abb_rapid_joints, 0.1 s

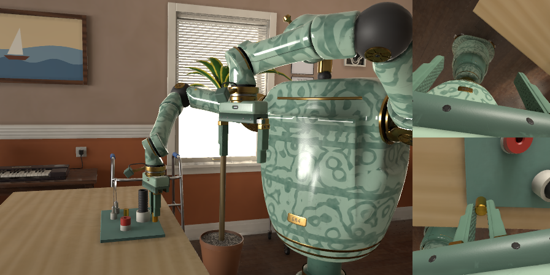R joints -38 108 10 120 102 -63 66, 339 -409 79, 0 0 -100, -15 -99 0, 18. L joints 124 10 -97 105 148 -99 121, 349 -18 316, 0 0 -100, 0 -100 0, 110. Torso joints 382. Base. Camera 914 530 432, -64 -76 -10, -77 64 2
T_ROB_R: MoveAbsJ [-37.6,108.3,10.0,120.0,101.9,-63.2,65.9], vmax, fine, tool0;
T_ROB_R: g_MoveTo 17.7;
T_ROB_L: MoveAbsJ [124.1,10.3,-96.7,104.7,147.8,-98.8,121.1], vmax, fine, tool0;
T_ROB_L: g_MoveTo 110.0;
Set_torso [382.1];
Set_base [0.0,0.0,0.0];

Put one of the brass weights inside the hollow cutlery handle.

T_ROB_R: MoveAbsJ [-16.2,104.7,-4.0,120.2,109.2,-71.7,65.6], vmax, fine, tool0;
T_ROB_R: g_MoveTo 0.0;
T_ROB_L: MoveAbsJ [124.0,10.3,-96.8,104.6,147.7,-98.7,121.0], vmax, fine, tool0;
Set_base [0.1,0.0,0.0];
